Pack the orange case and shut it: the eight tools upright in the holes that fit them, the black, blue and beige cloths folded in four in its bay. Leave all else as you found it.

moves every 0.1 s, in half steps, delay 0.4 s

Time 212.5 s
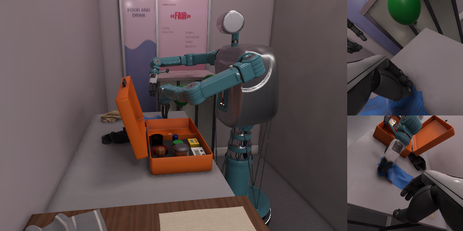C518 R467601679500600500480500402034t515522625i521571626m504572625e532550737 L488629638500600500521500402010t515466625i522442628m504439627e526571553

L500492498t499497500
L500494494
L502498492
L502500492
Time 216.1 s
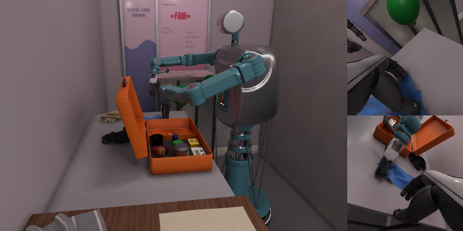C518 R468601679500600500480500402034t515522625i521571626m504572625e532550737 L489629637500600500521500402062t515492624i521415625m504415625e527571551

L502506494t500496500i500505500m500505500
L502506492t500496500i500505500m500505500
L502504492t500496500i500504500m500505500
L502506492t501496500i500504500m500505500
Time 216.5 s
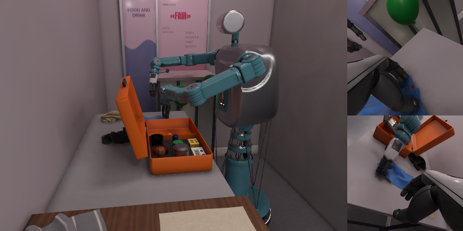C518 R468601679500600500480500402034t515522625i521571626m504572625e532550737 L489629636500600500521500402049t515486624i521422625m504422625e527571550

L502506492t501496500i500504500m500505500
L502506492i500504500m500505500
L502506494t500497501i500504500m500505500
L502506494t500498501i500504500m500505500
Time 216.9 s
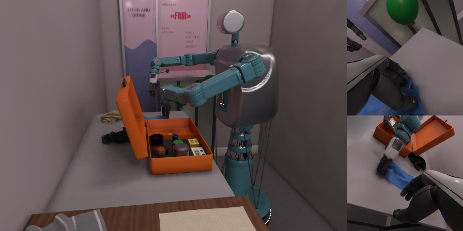C518 R468601679500600500480500402034t515522625i521571626m504572625e532550737 L489629634500600500521500402039t514482624i521428625m504428625e527571549

L502506492t500497501i500504500m500505500
L502506492t501496500i500504500m500505500
L502506492t500496500i500504500m500505500
L502506492t500496500i500504500m500505500
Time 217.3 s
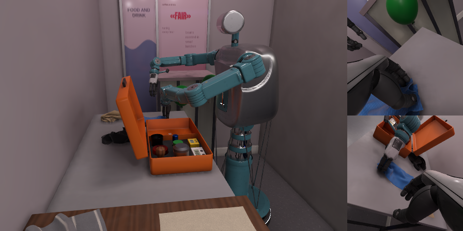C518 R468601679500600500480500402034t515522625i521571626m504572625e532550737 L490629633500600500521500402029t515477624i521433625m504434625e528571548

L502506492t500496500i500504500m500505500
L502506492t500497500i500504500m500505500
L502506492t500497500i500505500m500505500
L502504492t500497501i500505500m500505500
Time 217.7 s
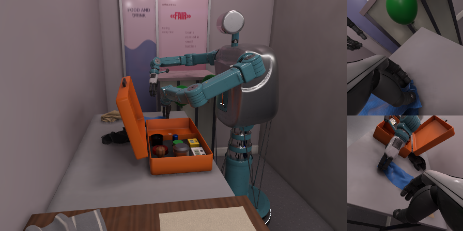C518 R468601679500600500480500402034t515522625i521571626m504572625e532550737 L490629632500600500521500402019t515472624i521437625m504440625e528571546

L502506492t500497501i500505500m500505500
L502506492t500497501i500505500m500505500
Lt500495500i500506500m500506500
Lt501494500i500506499m500505499
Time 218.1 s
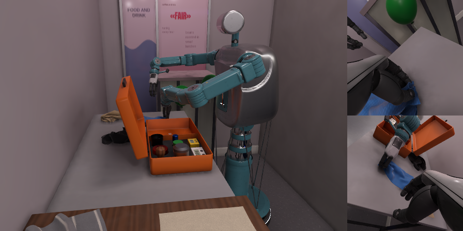C518 R468601679500600500480500402034t515522625i521571626m504572625e532550737 L490629631500600500521500402008t515467624i521442625m504446625e528572545

L500508496i500506499m500502499
Lt501492498m500504498
L500508496t502487496i499508497m500506497
L500506496t502484494i499510496m500508496
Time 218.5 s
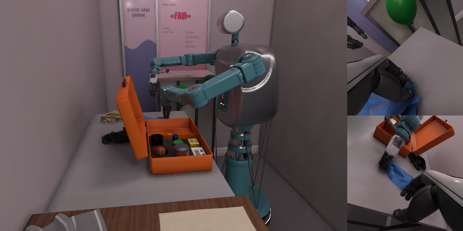C518 R468601679500600500480500402034t515522625i521571626m504572625e532550737 L491629630499600500521500402002t514465625i521447626m504449627e528572544

Lt502484495
hold
hold
hold
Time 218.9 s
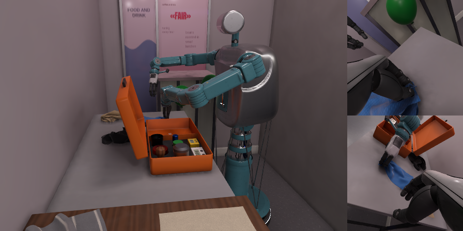C518 R468601679500600500480500402034t515522625i521571626m504572625e532550737 L490629630499600500521500402000t514465626i521449626m504450627e528572544

L502496496
L502484494
L502470492m502506497
L502462490
L502460488
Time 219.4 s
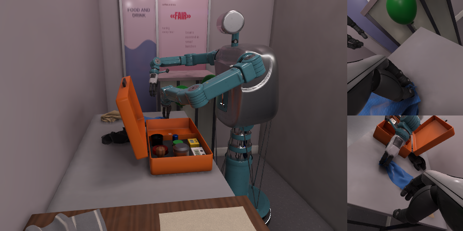C518 R468601679500600500480500402034t515522625i521571626m504572625e532550737 L490629629500600500521500402000t514466626i521451625m503451626e528572544

L502460484
L502462476
L504468470
L504470470
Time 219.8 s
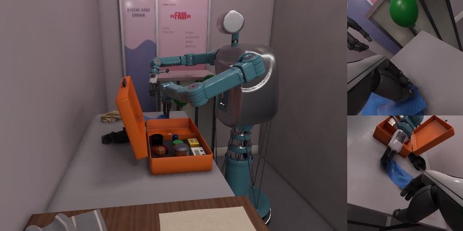C518 R467601679500600500480500402034t515522625i521571626m504572625e532550737 L491623627500600500521500402000t515466626i521452625m504452626e528569541

L504472472
L504476474
L504478478
L504482482
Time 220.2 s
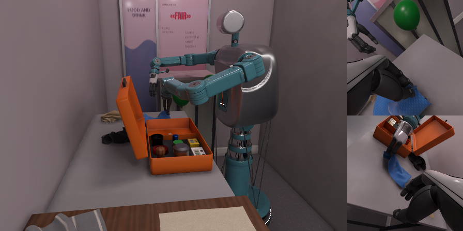C518 R467601679500600500480500402034t515522625i521571626m504572625e532550737 L492615622500600500521500402000t515466626i521452625m504452626e528565536

L502488486
L500494494
hold
hold
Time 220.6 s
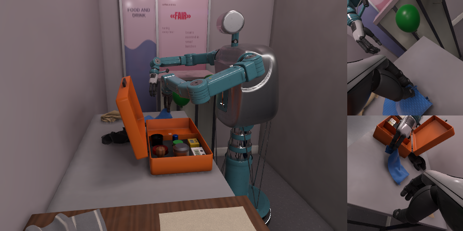C518 R467601679500600500480500402034t515522625i521571626m504572625e532550737 L492610617500600500521500402000t515466626i521452625m504452626e529563530

hold
hold
L498486502500496500500
L494468504500490500500
L488454506500486500500e490470500
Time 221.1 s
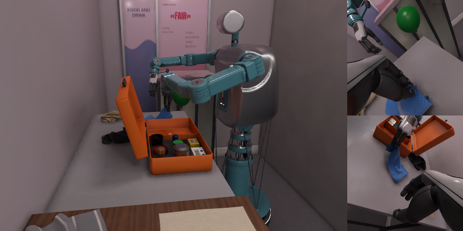C518 R467601679500600500480500402034t515522625i521571626m504572625e532550737 L492608616500600500521500402000t515466626i521452625m504452626e529562529

L486446506500482500500
L486440508500480500500
L486436510500480500500
L486434508500480500500
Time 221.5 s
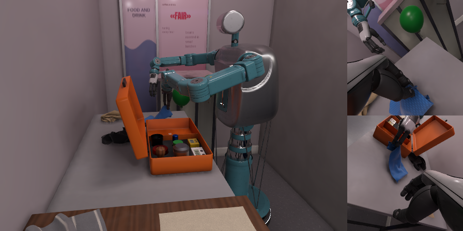C518 R467601679500600500480500402034t515522625i521571626m504572625e532550737 L492604616500600500526500403000t515466626i521452625m504452626e529561529

L484436506500480500500
L486436506500480500500
L488436504500478500500
L488434502500476500500e494452508
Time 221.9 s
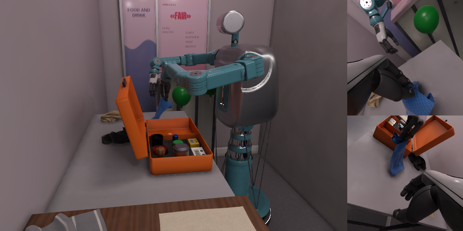C518 R467601679500600500480500402034t515522625i521571626m504572625e532550737 L488591618500600500539500408000t514466626i521452625m504452626e526553530

L488434502500474500500
L490434502500474500500
L490436502500476500500
L490438500500476500500
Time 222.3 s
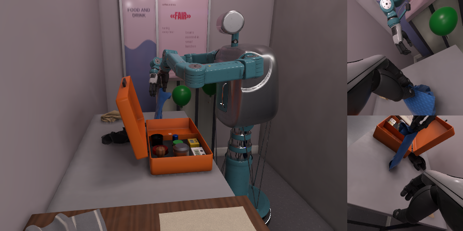C518 R467601679500600500480500402034t515522625i521571626m504572625e532550737 L486577619500600500554500416000t514466626i521452625m504452626e524545532

L490442500500476500500
L492448502500480500500
L494456502500484500500
L496466500500488500500
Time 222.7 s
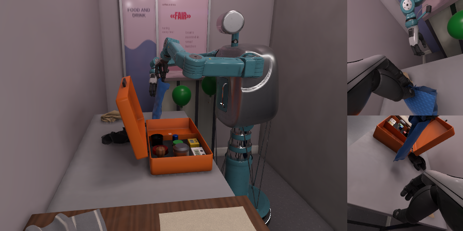C518 R467601679500600500480500402034t515522625i521571626m504572625e532550737 L483563619500600500568500427000t514466626i521452625m504452626e523536535

L496474500500490500500
L498486500
hold
L500500500
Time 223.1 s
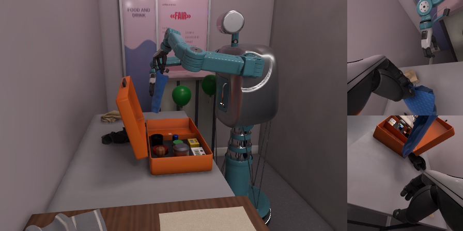C518 R467601679500600500480500402034t515522625i521571626m504572625e532550737 L482553619500600500578500437000t514466626i521452625m505452626e523528538

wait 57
R500496492496506496500t500498500i500502500m500502500
R498492484492512492500t500492500i500508500m500508500
R498488476488518488500t500489500i500511500m500511500
R498486470486522484500
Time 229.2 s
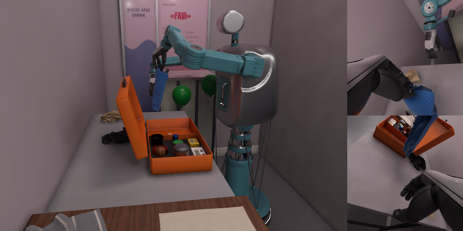C518 R467601679500600500480500402034t515522625i521571626m504572625e532550737 L481550619500600500580500440000t514465626i521452625m505452626e523526539

R498486468484524482500m500504500e494496496
R498486468484524482500
R498484466484524482500
R500484466484524482500
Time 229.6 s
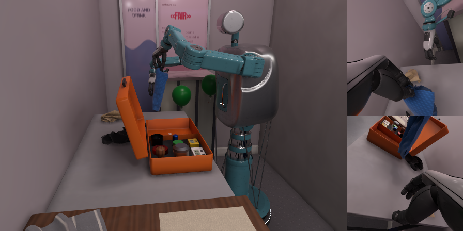C518 R467600676505600495472497404047t515516625i521578626m504578626e531550736 L481550619500600500580500440000t514465626i521452625m505452626e523526539

R500486466484524482500
R500486466482524482500
R500484466482524482500
R500484468484524482500
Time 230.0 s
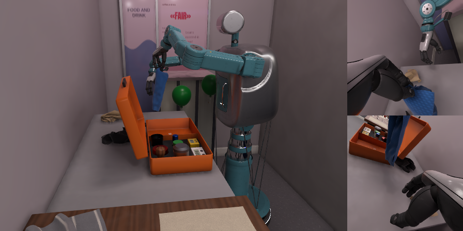C518 R467596668517597482454491411056t515511625i521582626m504582625e530550735 L481550619500600500580500440000t514465626i521452625m505452626e523526539

R500486468484524482500
R500488466484526482500
R500488466484526482500
R500486468484524482500
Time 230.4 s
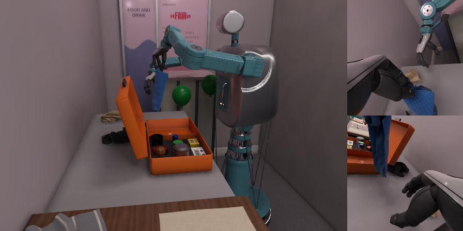C518 R468593661525591466438488423056t515511625i521582626m504582625e529551735 L481550619500600500580500440000t514465626i521452625m505452626e523526539

R502486468484524482500
R502486466482524482500
R502486466482524482500e500492502
R502488466484524482500
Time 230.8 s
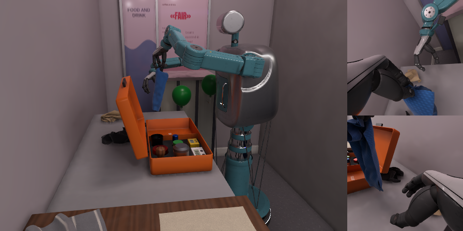C518 R468590653529582451423489437056t515511625i521582626m504582625e529551735 L481550619500600500580500440000t514465626i521452625m505452626e523526539

R502492466486524484500
R504498466486522486500
R508508466490514490500
R510516468
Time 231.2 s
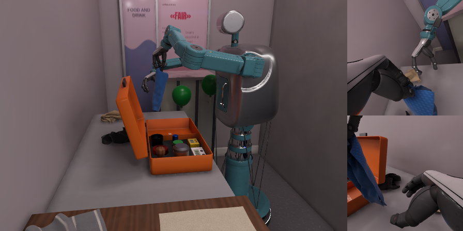C518 R468586645529571436412494453056t515511625i521582626m504582625e529551735 L481550619500600500580500440000t514465626i521452625m505452626e523526539

R508516472
R506514478
R504510488
R502504496
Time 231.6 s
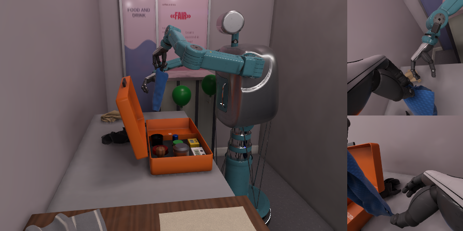C518 R469586637526562426406500467056t515511625i521582626m504582625e528550734 L481550619500600500580500440000t514465626i521452625m505452626e523526539

hold
hold
hold
hold
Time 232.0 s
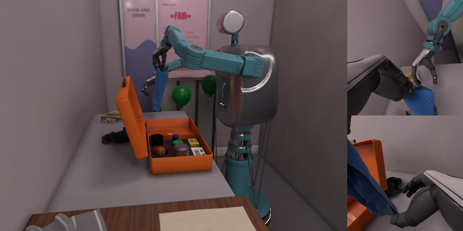C518 R470588633526562426406500467056t515511625i521582626m504582625e526551732 L481550619500600500580500440000t514465626i521452625m505452626e523526539

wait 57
R502506494
R506514484
R508520476
R510524472
R510524472
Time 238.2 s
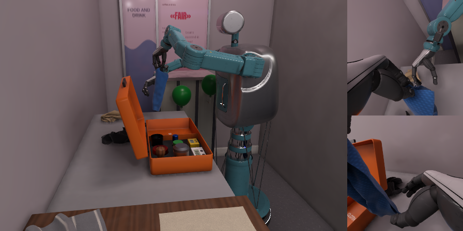C518 R470589632526562426406500467056t515511625i521582626m504582625e526551732 L481550619500600500580500440000t515465626i521452625m505452626e523526539

R510524472
R508522476
R506518480e488500486
R504514484
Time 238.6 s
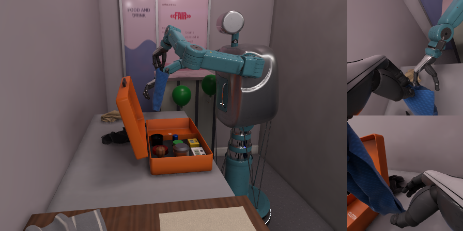C518 R472593627526562426406500467056t515511625i521582626m504582625e524552730 L481550619500600500580500440000t515465626i521452625m505452626e523526539

R504508488
R502506492
hold
R500500500
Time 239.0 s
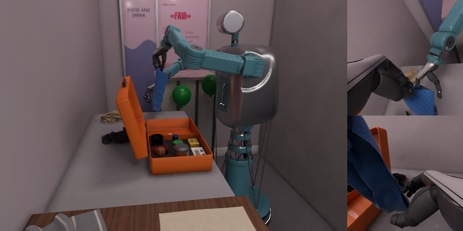C518 R474597622526561426406500467056t515511625i521582626m504582625e522553727 L481550619500600500580500440000t515465626i521452625m505452626e523526539

hold
hold
hold
hold
hold
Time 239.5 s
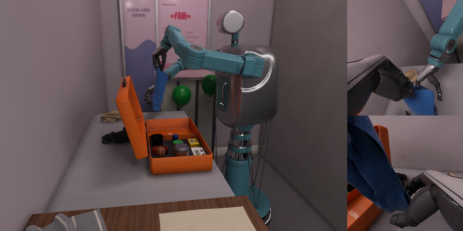C518 R474598621526562426406500467056t515511625i521582626m504582625e521554726 L481550619500600500580500440000t515465626i521452625m505452626e523526539

Rt500503500i500498500m500498500
Rt500506500i500495500m500495500
Rm500495500
Rt500504500i500495500m500495500
Rt500504500i500494500m500495500
Rt500504500m500495500
Rt500504500i500494500m500495500
Rt500505500i500494500m500495500
Rt500505500i500494500m500495500
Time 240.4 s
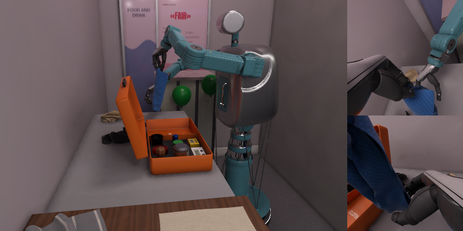C518 R474598621526562426406500467046t515516625i521578626m504577625e521554726 L481550619500600500580500440000t515465626i521452625m505452626e523526539

Rt500506500i500494500m500495500
Rt500506500i500494500m500495500
Rt500506500i500494500m500495500
Rt500506500i500494500m500494500
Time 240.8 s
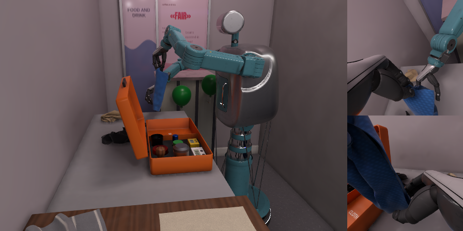C518 R474598621526562426406500467035t515521625i521570626m504571625e521554726 L481550619500600500580500440000t515465626i521452625m505453626e523526539

Rt500506500i500494500m500494500
Rt500506500i500494500m500494500
Rt500506500i500493500m500494500
Rt500506500i500493500m500494500
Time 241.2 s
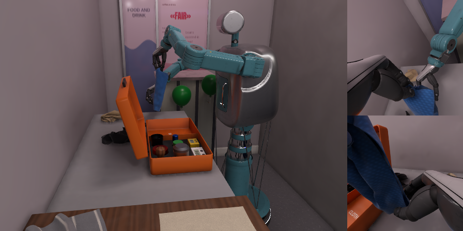C518 R474598621526562426406500467021t515528625i521563626m504565626e521554726 L481550619500600500580500440000t515465626i521452625m505453626e523526539

Rt500506499i500493499m500494499
Rt500507499i500492498m500494499
Rt500508499i500494498m500494499
Rt500503499
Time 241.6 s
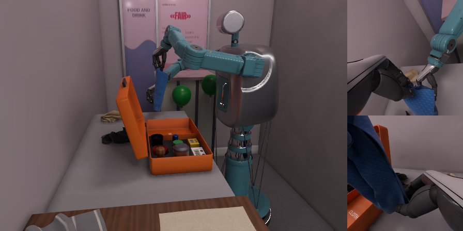C518 R474598621526562426406500467007t515535625i521556626m504558626e521554726 L481550619500600500580500440000t515465626i521452625m505453626e523526539

Rt500505499i500496499
Rt500510497i499494498m500497498
Rt501515495i499493497m500497498
Rt501517495i499491497
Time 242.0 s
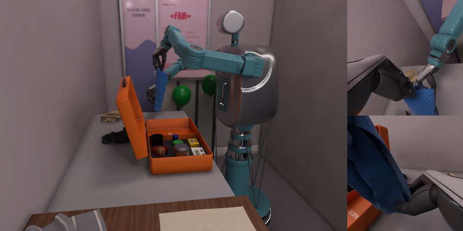C518 R474598621526562426406500467000t515537626i522552626m504553626e521554726 L481550619500600500580500440000t515465626i521452625m505453626e523526539

Rt501516495
hold
hold
hold
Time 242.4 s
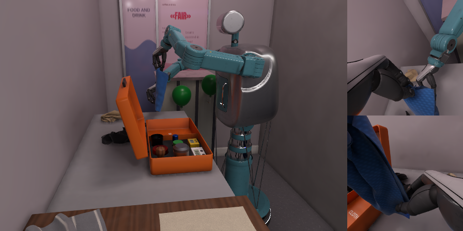C518 R474598621526562426406500467000t515536626i521551626m504551626e521554726 L481550619500600500580500440000t515465626i521452625m505453626e523526539

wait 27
R496500500502496504500 L504504500500502500500
R494502498506490508500 L510508500500506500500
R490502494508484512500 L514514500500512500500
R488500492510480516500 L518516500500514500500
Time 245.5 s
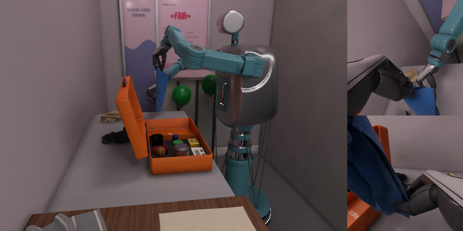C518 R474598621526562426406500467000t515536626i523551626m504552626e521554726 L481550619500600500580500440000t515465626i521452625m505453626e523526539

R486500492510478518500 L520518502500514500500e502510488
R488502494510478518500 L520518502500514500500e502508490
R488502494512478518500 L522518502500514500500e502512488
R486500494512478518500 L522520500500514500500e502514488
